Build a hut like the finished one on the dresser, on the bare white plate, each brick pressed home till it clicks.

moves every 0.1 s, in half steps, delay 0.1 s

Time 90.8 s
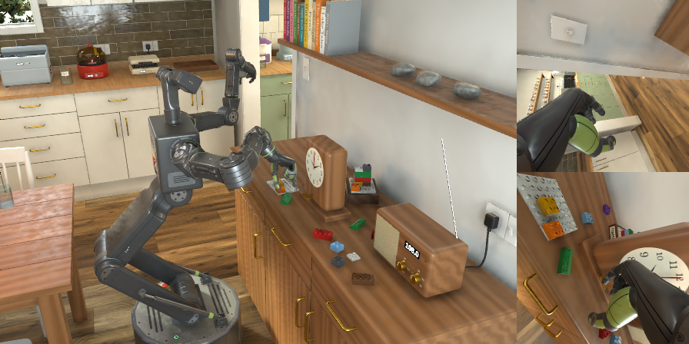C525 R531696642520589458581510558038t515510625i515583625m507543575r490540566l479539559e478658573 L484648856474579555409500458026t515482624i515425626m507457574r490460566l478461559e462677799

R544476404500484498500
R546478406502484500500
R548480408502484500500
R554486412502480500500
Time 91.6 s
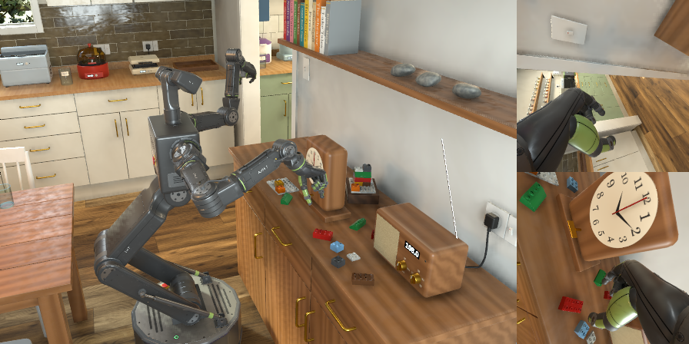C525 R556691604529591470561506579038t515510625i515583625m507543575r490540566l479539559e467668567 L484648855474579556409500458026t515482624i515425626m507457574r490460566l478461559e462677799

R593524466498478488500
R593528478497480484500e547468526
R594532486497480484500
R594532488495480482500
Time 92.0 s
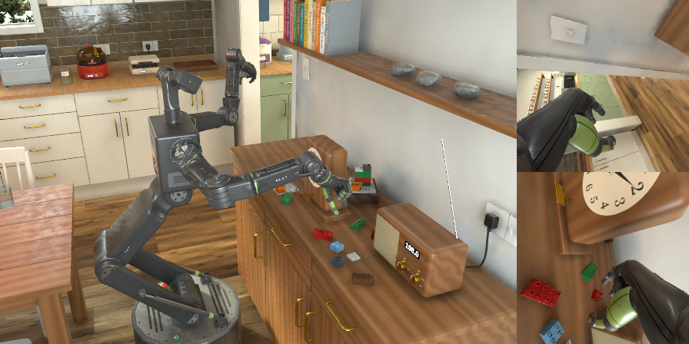C525 R578697597541588475548502588038t515510625i515583625m507543575r490540566l479539559e478661573 L485648855474579556409500458026t515482624i515425626m507457574r490460566l478461559e462677799

R590538492493482482500
R580538497495484484500
R566538501495484486500
R544536502498488490500
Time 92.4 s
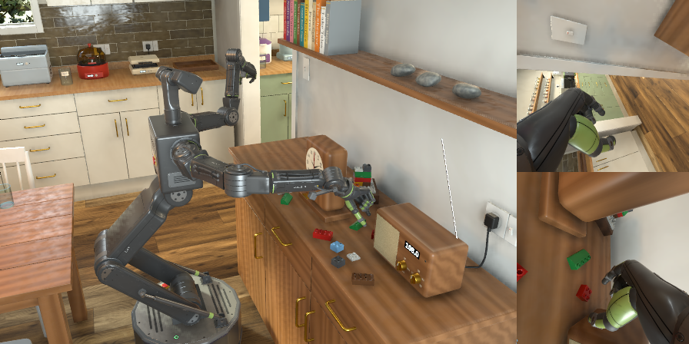C525 R597705595553582479537500593038t515510625i515583625m507543575r490540566l479539559e492662583 L485648855474579556409500458026t515482624i515425626m507457574r490460566l478461559e462677799

R526530501498492492500
R510516502
hold
hold
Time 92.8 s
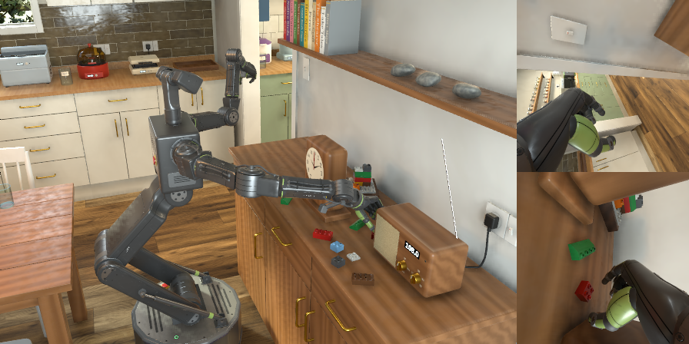C525 R603711595558579480532500595038t515510625i515583625m507543575r490540566l479539559e496665586 L485648855474579556409500458026t515482624i515425626m507457574r490460566l478461559e462677799

hold
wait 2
R498496502
hold
R496494502
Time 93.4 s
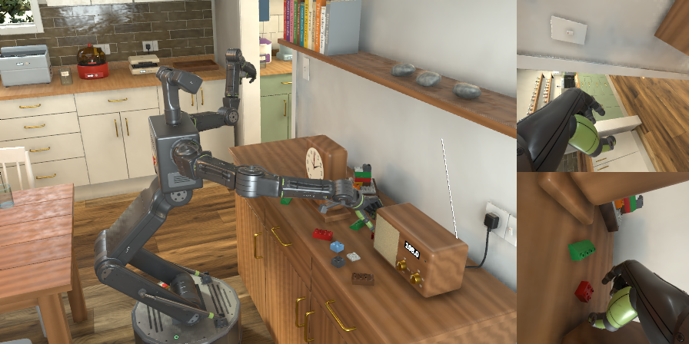C525 R603711596558579480532500595038t515510625i515583625m507543575r490540566l479539559e496665586 L484648855474579556409500458026t515482624i515425626m507457574r490460566l478461559e462677799

R496496502
hold
hold
R498506504t501507500i500495500
R498518506
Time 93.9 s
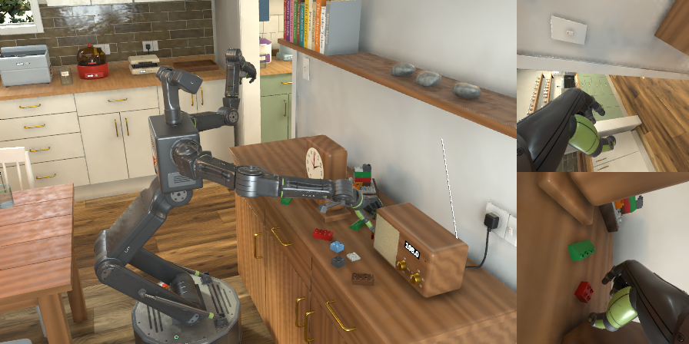C525 R603711596558579480532500595038t515510625i515583625m507543575r490540566l479539559e496665586 L484648855474579556409500458026t515482624i515425626m507457574r490460566l478461559e462677799

R500526506t500506500i500495500
R498528504t500504500i500495500
R498522502t500503500i500495500e506506506
R496516500t500504500i500495500e504500504
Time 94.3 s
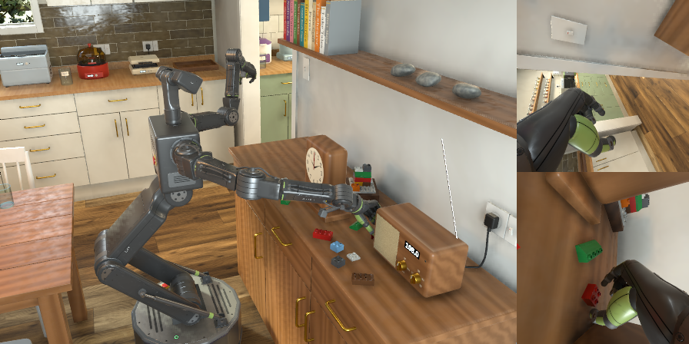C525 R603718597558579480532500595028t515517625i515576625m507543575r490540566l479539559e496667586 L485648855474579556409500458026t515482624i515425626m507457574r490460566l478461559e462677799

R498506502t500504500i500495500
R498502500t500504500i500495500
Rt500505500i500495500
R496500502t500505500i500495500
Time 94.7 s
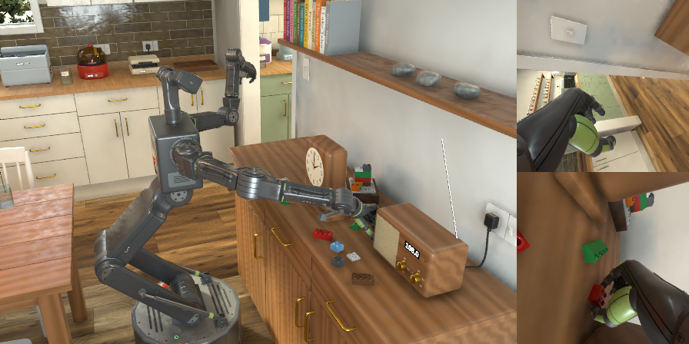C525 R603720596558579480532500595020t515522625i515570625m507543575r490540566l479539559e497667587 L484648855474579556409500458026t515482624i515425626m507457574r490460566l478461559e462677799

Rt500505500i500495500
Rt500501500i500499500
R498498500t501506498i501494498m500500499
Rt501512497i501489497m500500497r500500497l500500498
Rt502515496i502485496
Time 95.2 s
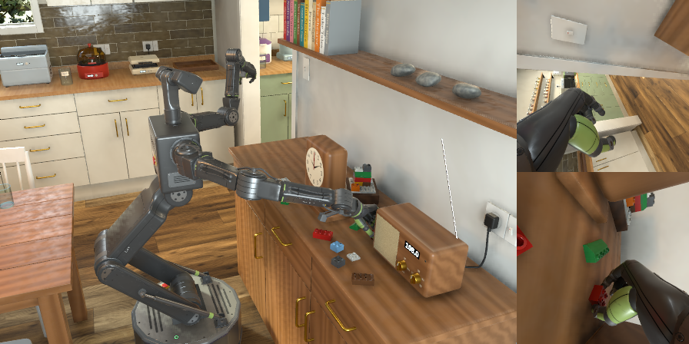C525 R603720597558579480532500595016t515525624i515567625m507543574r490540565l479539559e497667587 L484648855474579556409500458026t515482624i515425626m507457574r490460566l478461559e462677799

Ri502486496m500500497r500500497l501500497
R496494502m500500497r500500497l501501497
R486482501502502500500m500500497
R472468501502504500500t501514496m500500497r500500497l500500498
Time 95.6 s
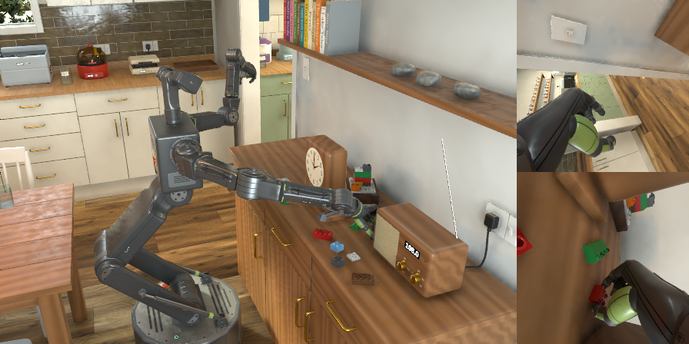C525 R602719597558579480533500595015t516525624i516567625m507544570r490540561l479540555e495667585 L485648855474579556409500458026t515482624i515425626m507457574r490460566l478461559e462677799

R446460502502504502500m500500497r500500497l500500498
R420460505504506504500
R396464512506506504500t501514497m500500497r500501497l500501498
R383470521506506506500
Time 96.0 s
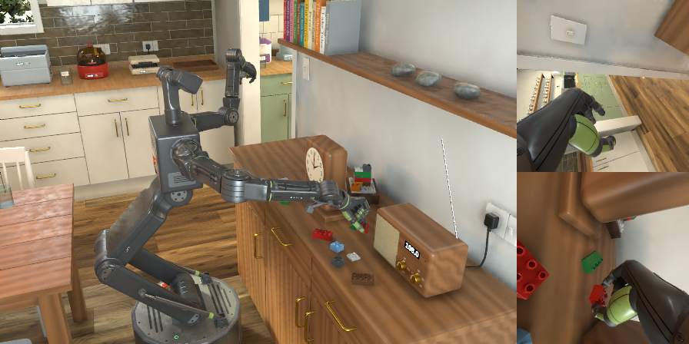C525 R586711598556581480537498593015t516525624i516567625m507544566r490540558l479540553e479665573 L484648855474579556409500458026t515482624i515425626m507457574r490460566l478461559e462677799

R377472529504508508500m500500497l500501498
R381470539502510506500
R388468553500512506500m500501498r500501499l500501499
R395466566500514508500e454530490
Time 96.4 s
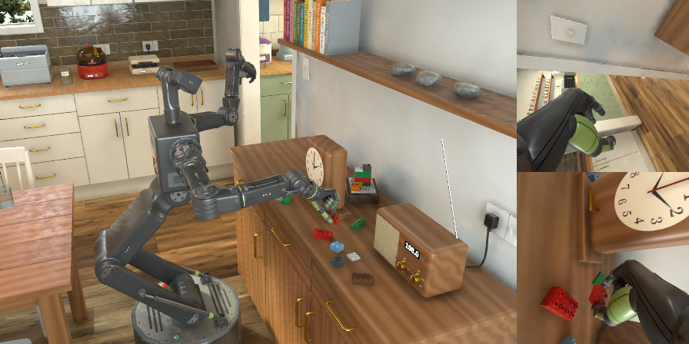C525 R561705606551583478544497590015t516525624i516567625m507544563r490541557l478541551e459673565 L484647855474579556409500458026t515482624i515425626m507457574r490460566l478461559e462677799

R405464580496518510500e484514497
R416464592494520508500r499502499e510496502
R426468603494520506500
R436470611494522506500
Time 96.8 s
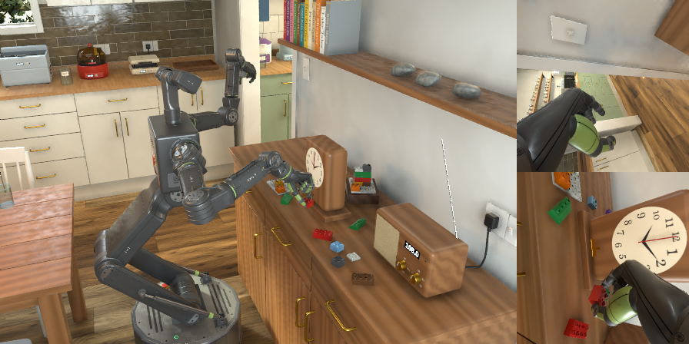C525 R542698625544584469556502583016t516525624i516567625m507545563r490543556l478541551e461673565 L484647855474579556409500458026t515482624i515425626m507457574r490460566l478461559e462677799

R447478616492524506500
R455486620492524506500
R463496622494522504500e630410593
R469506623496522502500e625410619
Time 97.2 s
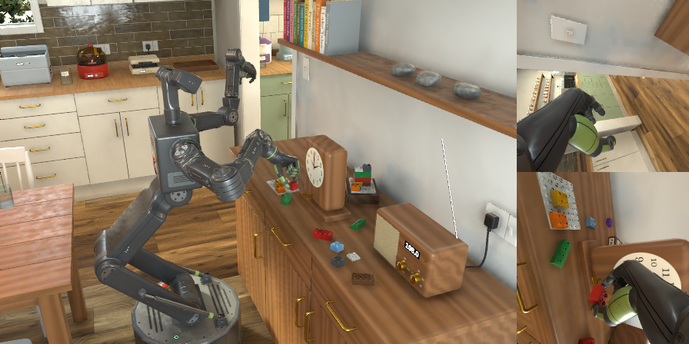C525 R532695651534584457569509572016t516525624i516567625m507545563r490543556l478541551e486655579 L485648855474579556409500458026t515482624i515425626m507457574r490460566l478461559e462677799

R473516625498522498500e616422645
R475520625498522496500e601442664
R475524623500524494500e581462677
R473524621500524492500e559478682
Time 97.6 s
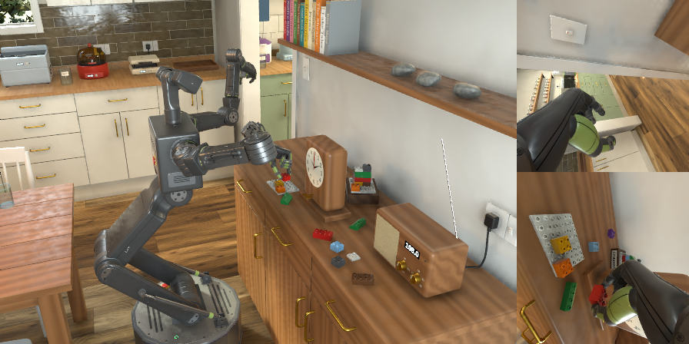C525 R527700678528582450581508558015t516525624i516567625m507545563r490543556l478541551e509642614 L484648856474579556409500458026t515482624i515425626m507457574r490460566l478461559e462677799

R473524613500524490500e533480675
R474524601502522490500e503468660
R477524581502520490500e486470637
R480524561500518492500e486494607
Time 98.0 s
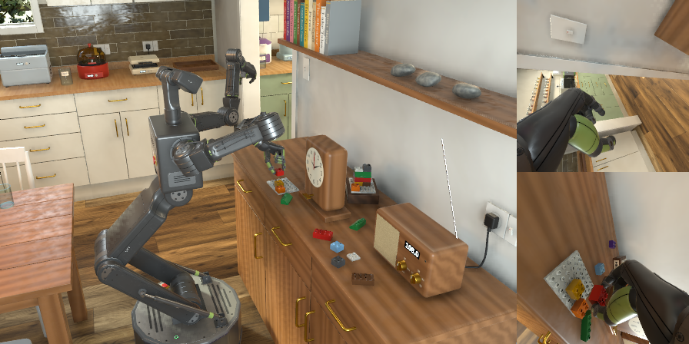C525 R521705700524580445590502543015t516525624i516567625m507545563r490543556l478541551e511636649 L484648856474579555409500458026t515482624i515425626m507457574r490460566l478461559e462677799

R488526539500514494500
R495524520502508496500
R498514506
hold
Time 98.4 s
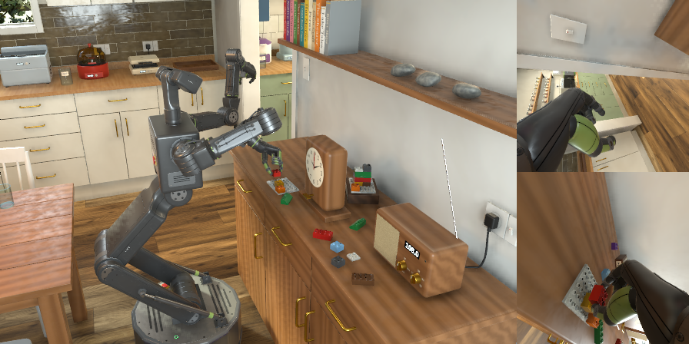C525 R520710707523579443593499537015t516525624i516567625m507545563r490543556l478541551e511639659 L484648856474579555409500458026t515482624i515425626m507457574r490460566l478461559e462677799

hold
hold
hold
hold
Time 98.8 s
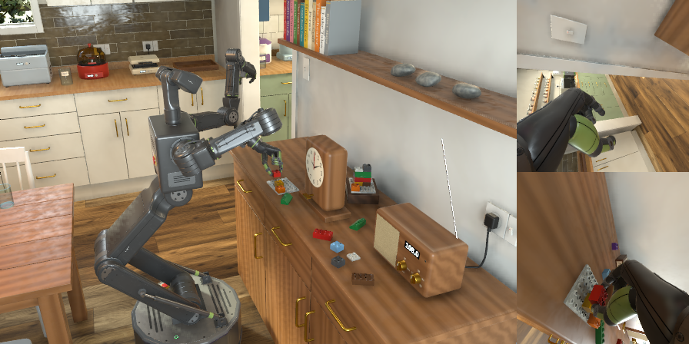C525 R520710707523579444593499537015t516525624i516567625m507545563r490543556l478541551e511639659 L484648856474579555409500458026t515482624i515425626m507457574r490460566l478461559e462677799

R500500496
R500500494
hold
hold
hold
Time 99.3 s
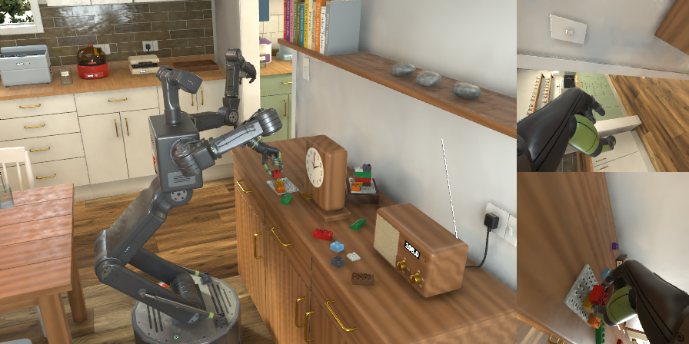C525 R520711706523579444593499537015t516525624i516567625m507545563r490543556l478541551e511639659 L484648856474579555409500458026t515482624i515425626m507457574r490460566l478461559e462677799

R500502494500502502500
R502506492498502504500
R500516494498502504500
R498522496
R498520498
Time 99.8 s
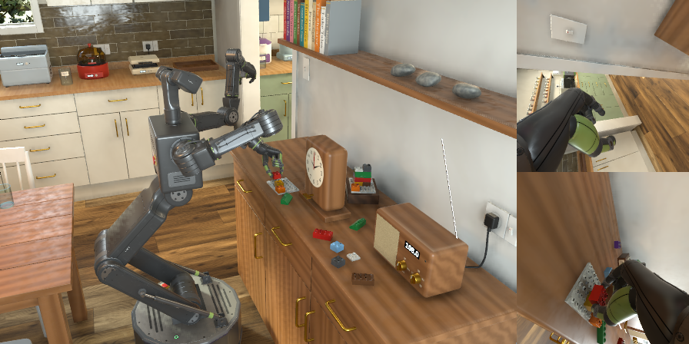C525 R520713705520579442593502536015t516525624i516567625m507545563r490543556l478541551e512641659 L484648856474579555409500458026t515482624i515425626m507457574r490460566l478461559e462677799

R500516498
R500510498
hold
R498498498
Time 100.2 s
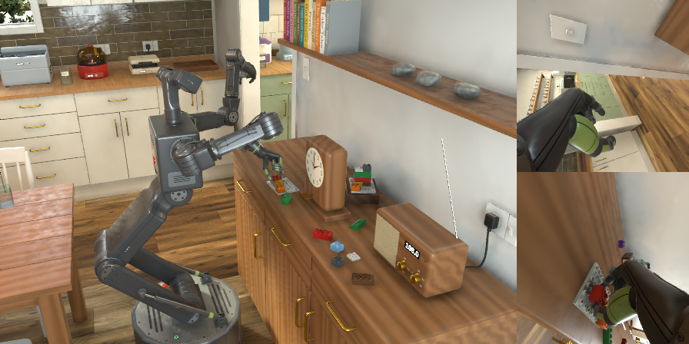C525 R520717705520579442593502536015t516525624i516567625m507545563r490543556l478541551e512643660 L484648856474579555409500458026t515482624i515425626m507457574r490460566l478461559e462677799

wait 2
R500500496
R500502494502500498500
hold
R498502496
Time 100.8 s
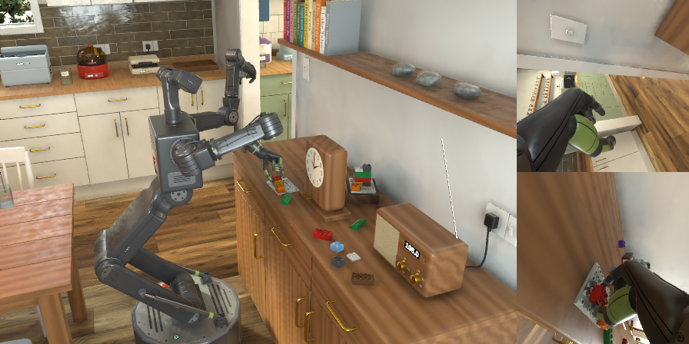C525 R520717705521580443593501536015t515525624i516567625m507545563r490543556l478541551e512643659 L484648856474579555409500458026t515482624i515425626m507457574r490460566l478461559e462677799

R498504498
R498504498
hold
hold
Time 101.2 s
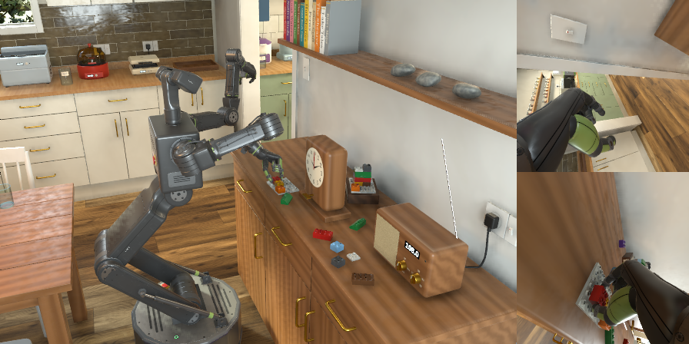C525 R520718705521579443593501536016t515525624i516567625m507545563r490543556l478541551e512644660 L484648856474579555409500458026t515482624i515425626m507457574r490460566l478461559e462677799

R500500498t501507499i501493499
R500498498t501500500i500499500
Rt500498500i500502500
R500494498t500496500i500504500
R498480498t500494500i500507500m500499503r500499502l500499502
R496468496i500507500m500499506r501497503l501497503
R484470491i500504500r500498506l501498505
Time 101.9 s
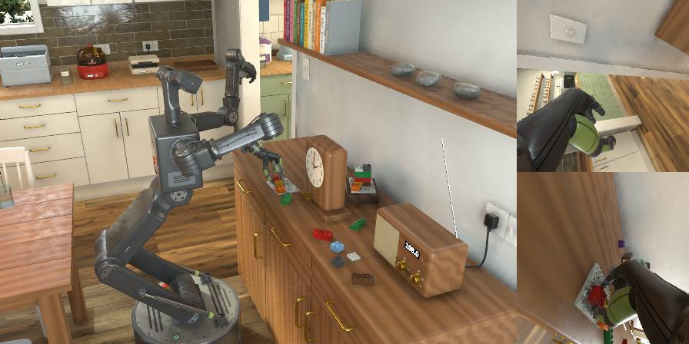C525 R520715705521580443593501536024t515520624i515572625m507544564r490542557l478541552e512642659 L484648856474579555409500458026t515482624i515425626m507457574r490460566l478461559e462677799

R471480487500500500500t500499500m500500506r500499504l500499503e494482498
R467492485m499500506r500500503l500500502
R471502487r500500502l500500502
R484512493r500500502
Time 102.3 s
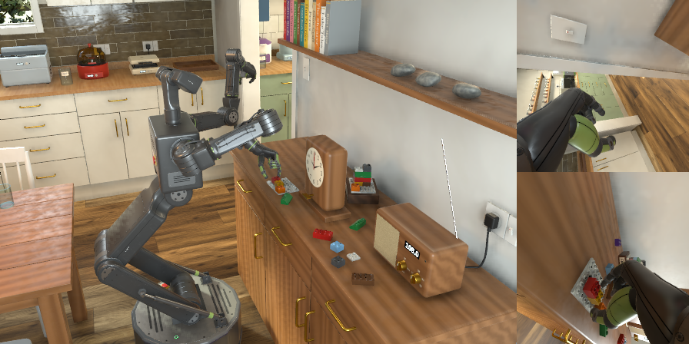C525 R514712703521580443593501536027t515518624i515575625m506543572r490540562l478539556e511640659 L484648856474579555409500458026t515482624i515425626m507457574r490460566l478461559e462677799

R496516496498502502500m500500501r500500502
R498518496498502504500r500500502l501500502
R496522494i500501500r500500502
R496524492498502504500r500500502
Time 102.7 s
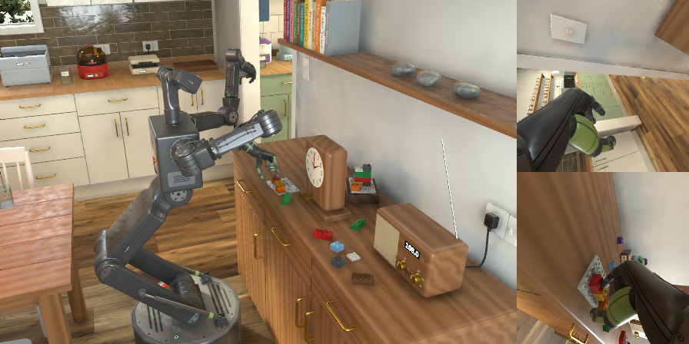C525 R513715703520579443594502535026t515518624i514575625m506543574r490540564l479539558e511642660 L484648856474579555409500458026t515482624i515425626m507457574r490460566l478461559e462677799

R498526490498502506500l500500501
R498528490i502500501r500500501
R500522492
R504496494498498506500i502499502
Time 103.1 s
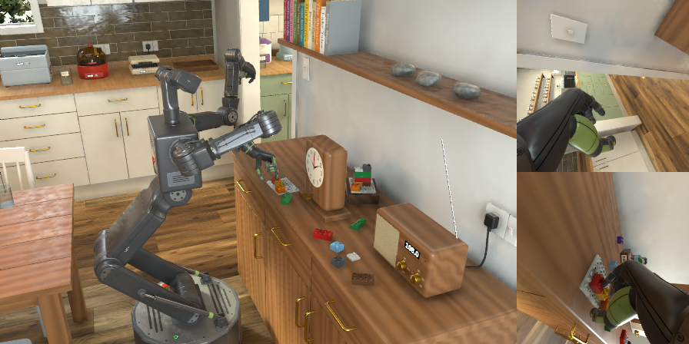C525 R513715703521579443594500534027t515518624i514576624m506543574r490540566l479539559e511642661 L484648856474579555409500458026t515482624i515425626m507457574r490460566l478461559e462677799

R508470498500496504500i503499502
R508468498i502499501
Ri500499500
R496494498i499500499
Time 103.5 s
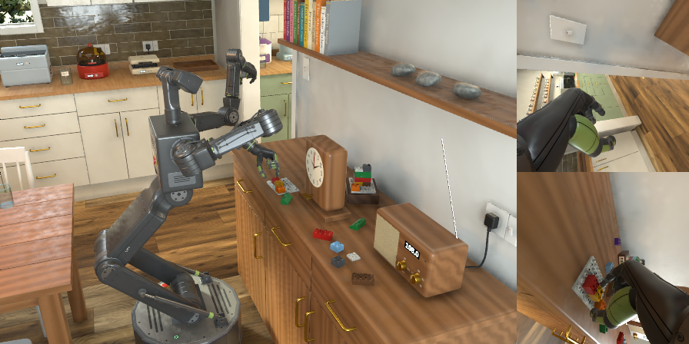C525 R514711703521579443593501536027t515518624i516575626m506543574r490540566l479539559e511639658 L485648856474579555409500458026t515482624i515425626m507457574r490460566l478461559e462677799

hold
hold
hold
R503484484502502500500t501488500i500512500e495484486
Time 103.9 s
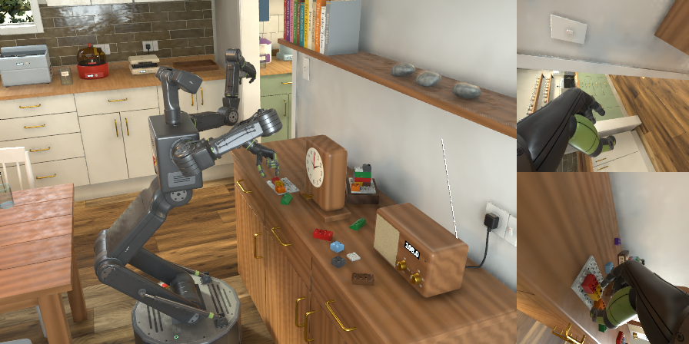C525 R514711703521579443593502536027t515518624i515575625m506543574r490540566l479539559e511639658 L484648856474579555409500458026t515482624i515425626m507457574r490460566l478461559e462677799

R505468466502506500500t501479500i500521500e495470466
R509460438502508500500e484448443
R516460413502510500500e473430419
R524462391502512502500e474446393
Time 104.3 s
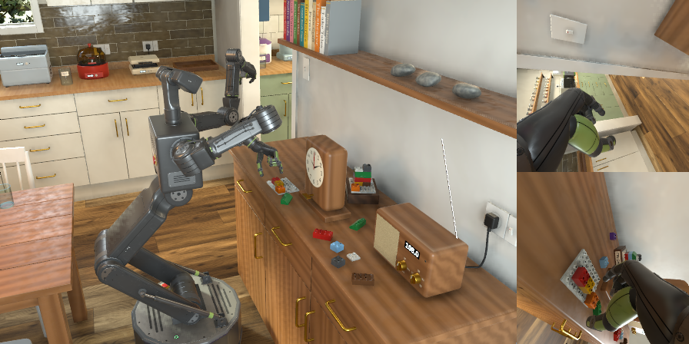C525 R516704693518580443595501532055t515499625i515595625m506543574r490540566l479539559e507628646 L484648856474579555409500458026t515482624i515425626m507457574r490460566l478461559e462677799

R527464379502512502500e477476371
R531470375502514502500e474498361
R533472373502516502500e466514359
R535476374502516500500e460534361
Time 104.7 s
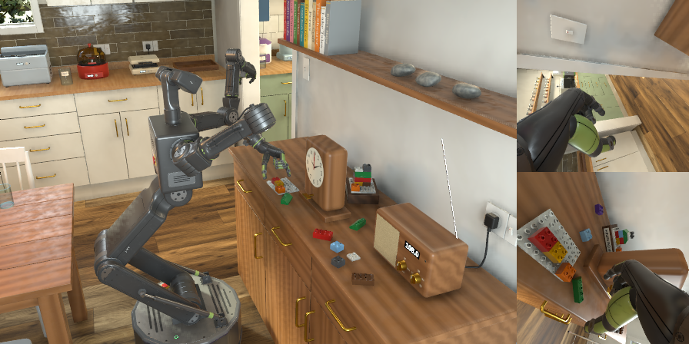C525 R522697667511582443597502522058t515497624i515596625m506543574r490540566l479539559e501626615 L484648856474579555409500458026t515482624i515425626m507457574r490460566l478461559e462677799

R537482374500518500500e455550368
R541486374500518500500e447560378
R545490376502516500500e442564392
R549496380502516502500e444574406
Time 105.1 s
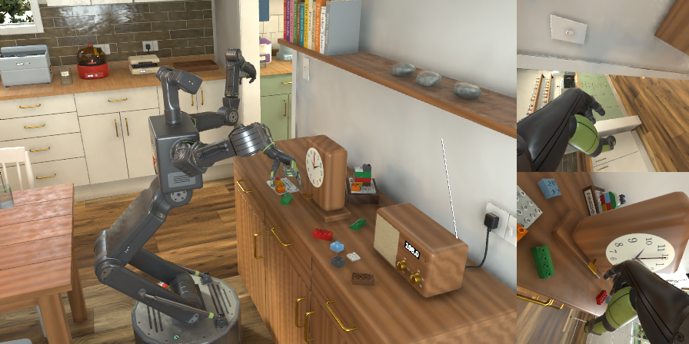C525 R531694639504582444600502509058t515497624i515596625m506543574r490540566l479539559e489639587 L484648856474579555409500458026t515482624i515425626m507457574r490460566l478461559e462677799

R553500382502516502500e451588424
R557506382502514500500e454588440
R561510381502510500500e458572458
R563514383502508500500e463552469
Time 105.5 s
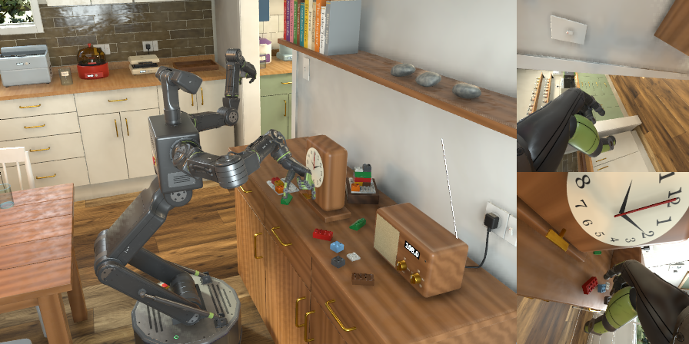C525 R542695613496584446600504499058t515497624i515596625m506543574r490540566l479539559e478657573 L484648855474579555409500458026t515482624i515425626m507457574r490460566l478461559e462677799

R563516387502508500500e473540479
R566518389500506498500
R565520387500506498500
R565518387
